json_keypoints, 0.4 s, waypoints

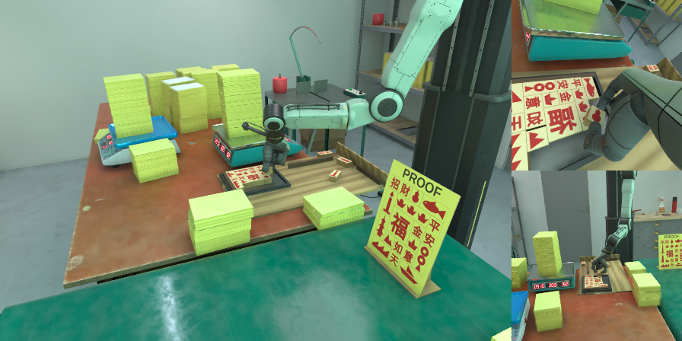R 425 -382 841, 23 -4 -97, -82 -54 -17, 13, tips 23 34 128, 24 78 130, 8 54 76, -14 52 68. Base. Camera 1111 614 1439, -48 -76 -44, -83 55 -4
{"arm": {"points": [398.0, -377.1, 957.6, 438.7, -373.3, 843.6, 411.9, -390.9, 838.1], "thumb": [22.5, 34.3, 128.3], "index": [23.8, 77.7, 130.5], "middle": [8.3, 54.1, 76.2], "ring": [-14.2, 51.9, 67.6]}, "base": [0.0, 0.0, 0.000]}

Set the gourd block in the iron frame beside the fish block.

{"arm": {"points": [377.8, -378.0, 955.0, 412.9, -395.5, 841.1, 393.3, -395.8, 836.9], "thumb": [23.3, 43.3, 125.0], "index": [25.4, 67.3, 126.0], "middle": [8.3, 54.2, 76.2], "ring": [-14.3, 52.0, 67.6]}}
